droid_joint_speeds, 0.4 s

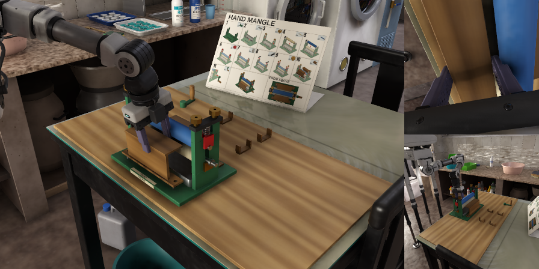R joints -69 100 97 136 99 74 -160, 615 13 122, 19 1 -98, 98 1 19, 55. Torso joints 660. Base. Camera 129 -673 609, 59 64 -49, 73 -68 0

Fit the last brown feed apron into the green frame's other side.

[-0.02, -0.01, 0.02, 0.03, 0.04, -0.01, -0.04, 0.58, 0.000, 0.000, 0.000, 0.000]
